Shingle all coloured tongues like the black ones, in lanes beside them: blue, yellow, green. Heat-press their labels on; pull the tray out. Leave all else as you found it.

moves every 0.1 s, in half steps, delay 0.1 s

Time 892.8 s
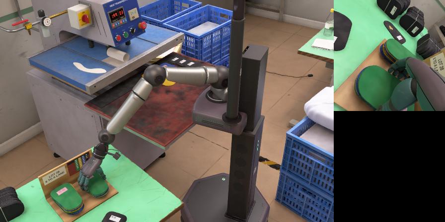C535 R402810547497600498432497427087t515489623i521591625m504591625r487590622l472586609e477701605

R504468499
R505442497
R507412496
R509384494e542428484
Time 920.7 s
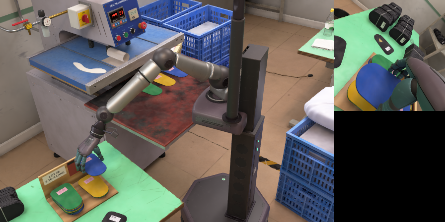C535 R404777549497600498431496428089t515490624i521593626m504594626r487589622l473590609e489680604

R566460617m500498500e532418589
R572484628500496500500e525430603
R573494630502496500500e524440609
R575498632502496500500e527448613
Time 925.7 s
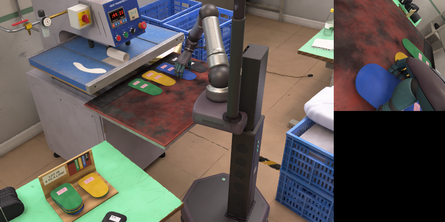C535 R511782748494600503443499418089t515489623i521593626m504594625r487589622l473589609e543672708

R501498496
hold
hold
Rt500503501
Rt500501500i500499500m500499500
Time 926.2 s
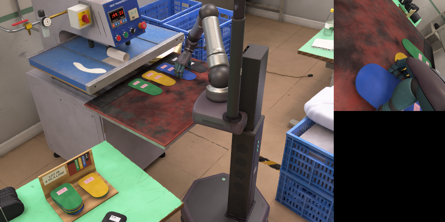C535 R511782748494600503443499418089t515489623i521593626m504593625r487589622l473589609e543672708

Rt500499500i500501500m500501500r500501500l500501500
Rt500497499i500503500m500503500r500503500l500502500
Rt500496499i500506500m500505500r500506500l500504499
Rt500490495i500516496m500517497r500522497l500517491
Rt500495497i500514496r500521497
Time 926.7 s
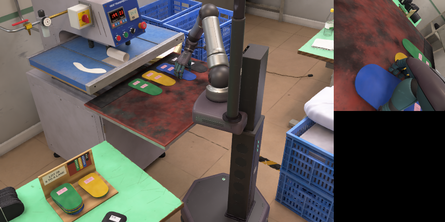C535 R511782748494600503443499418096t515486622i521598626m504598626r487593622l472593608e543672708

Ri500510496
R502496498t500501500
R502488498
R503476493
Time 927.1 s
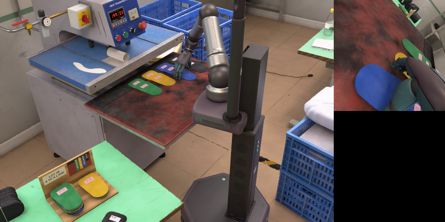C535 R511782748494600503443499418096t515482620i521611621m504611623r487612619l473604602e543672708

R503454483
R498436468
R480440439
R457458409500502500500
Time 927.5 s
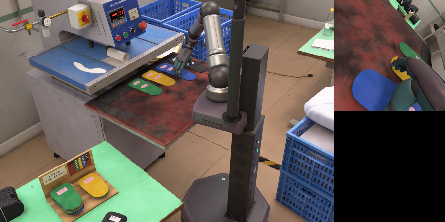C535 R511775745494600503443499418096t515482620i521611621m504611623r487612619l473605602e544668705

R440478383
R432490373498504500500
R431496369
R431500369e476462440
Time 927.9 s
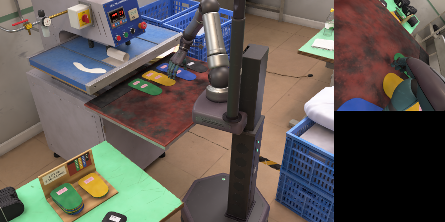C535 R501771728494600503442499419096t515482620i521611621m504611623r487612619l473605602e542659695

R431502367500504498500
R431502367
R433500367
R433500369498502500500
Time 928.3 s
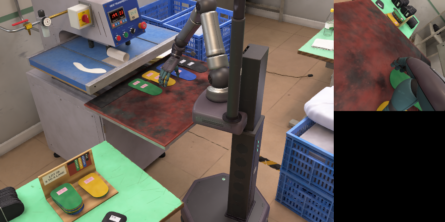C535 R490771707495600503440499420096t515482620i521611621m504611623r487612619l473605602e539653685

R433500369498504500500
R433500369l499502498
R433500369
R435500368500502500500
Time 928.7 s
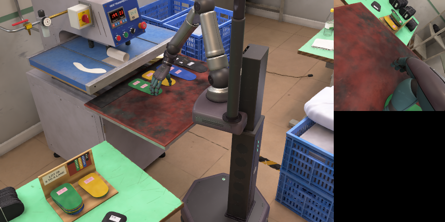C535 R478771686496600502439499421096t515482620i521611621m504611623r487612619l473604602e536650677

R435500368500504500500
R435500368
R435500368498504500500
R435500368
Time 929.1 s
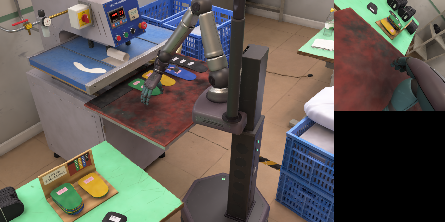C535 R467772665496600503437500422096t515482620i521611621m504611623r487612619l473604602e532648672

R435500368498504500500
R435500368e449508469
R435500368498504500500
R435500368
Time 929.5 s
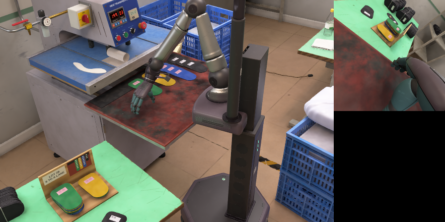C535 R456772644497600502436499423096t515482620i521611621m504611623r487612619l473604602e525649668

R435500368498504500500
R435498368
R435498368500504500500
R435498368
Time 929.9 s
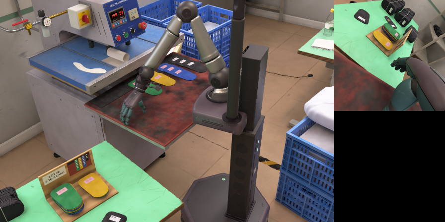C535 R445772623497600501435499424096t515482620i521611621m504611623r487612619l473604602e515651662

R435498368500502500500
R435498370498504500500
R435498370
R437500370498504500500
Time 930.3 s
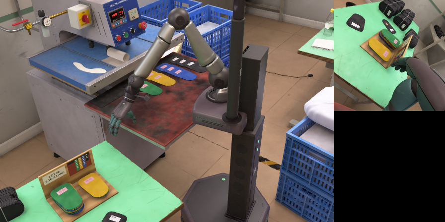C535 R434773602498600501433500425096t515482620i521611621m504611623r487612619l473604602e505654649

R437500368e464532379
R437498368500502500500e469536374
R437500368500502500500e473544375
R437504370500504500500e475554383
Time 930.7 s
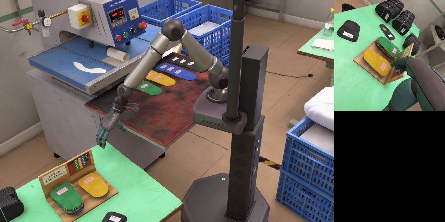C535 R423773581499600501432500427096t515482620i521611621m504611623r487612619l473604602e499659631

R442530381e467568394
R446558394498504500500e458582411
R461588426
R475604458498504500500
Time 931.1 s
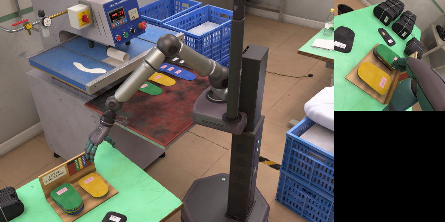C535 R413778562500600501431501428096t515482620i521611621m504611623r487612619l473604602e493669613

R489598484
R496580499498504500500
R500552502
hold
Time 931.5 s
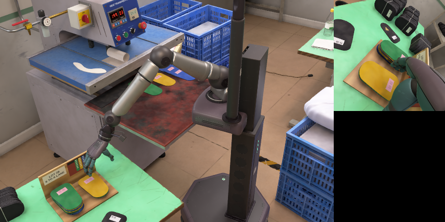C535 R410794558500600500429500429096t515482620i521611621m504611623r487612619l473605602e486681610

hold
R502500502
hold
hold
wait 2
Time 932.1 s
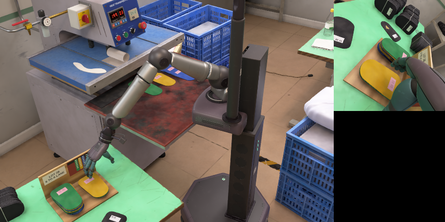C535 R410796558500600500429500429096t515482620i521611621m504611623r487612619l473605602e484683611

R503498504
R503498505
hold
Rl500503498
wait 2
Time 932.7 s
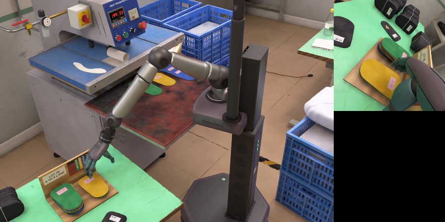C535 R410796559500600500429500429096t515482620i521611621m504611623r487612619l473606601e483683611

R494508489l499504497
R483520477498498502500
R467540458
R456556445498496502500l499502498
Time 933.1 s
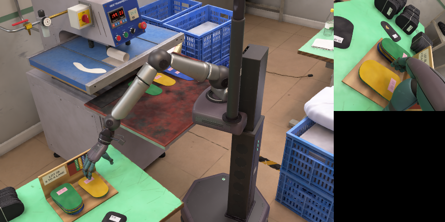C535 R408798557500600499429500429096t515482620i521611621m504611623r487612619l473607600e483684610

R457566447498496502500
R467570460
R481558477497498505500
R494540491l500502498
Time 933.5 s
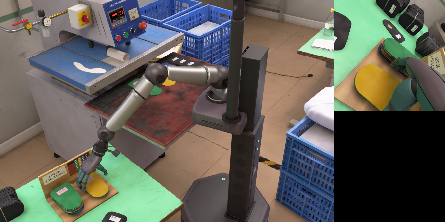C535 R402808549499600499431499428096t515482620i521611621m504611623r487612619l472606601e479698604

R500520498
hold
Rl499502499
hold
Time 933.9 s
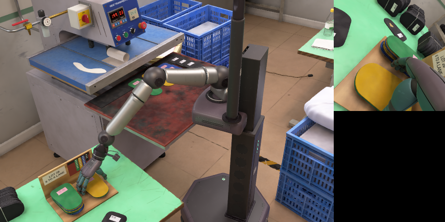C535 R401812548498600498431497428096t515482620i521611621m504611623r487612619l473606601e477703604

Rl499503498
Rl499503498
Rt500511505i500490505m500488503r500488503l500489506
hold
Rt500511503i500489503m500489502r500490502
